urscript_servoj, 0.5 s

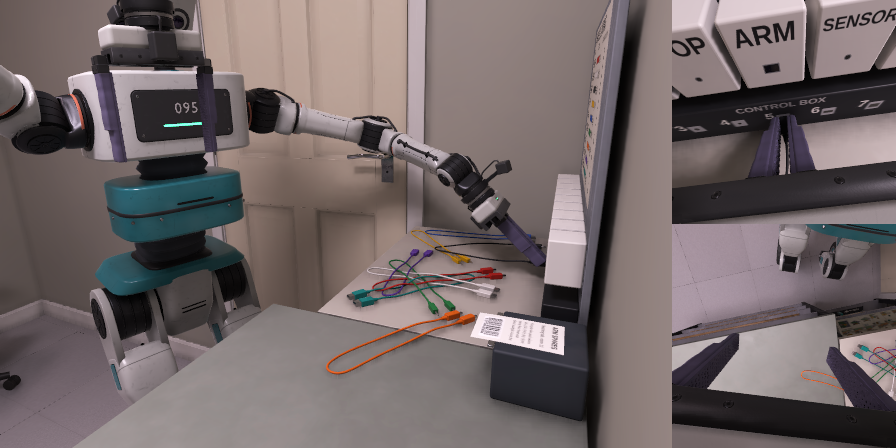R joints 131 36 -96 109 -53 97 -107, 350 -128 1133, 0 0 -100, 0 100 0, 128. L joints 59 62 -71 78 43 -44 52, 653 515 851, 67 24 -70, 34 -94 1, 11. Torso joints 351. Base. Camera 1013 -391 1193, -71 64 -27, 68 73 -4
servoj([2.2809, 0.6310, -1.6735, 1.9014, -0.9255, 1.6869, -1.8611]) # right
rq_move(0) # right
servoj([1.0286, 1.0842, -1.2403, 1.3541, 0.7522, -0.7676, 0.9158]) # left
rq_move(233) # left
set_torso([0.351])
set_base([0.000, 0.000, 0.0000])

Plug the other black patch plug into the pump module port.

servoj([2.2820, 0.6323, -1.6729, 1.9037, -0.9249, 1.6867, -1.8597]) # right
servoj([1.0298, 1.1177, -1.2317, 1.4155, 0.7490, -0.7971, 0.9334]) # left
rq_move(213) # left
set_base([0.000, 0.000, 0.0003])
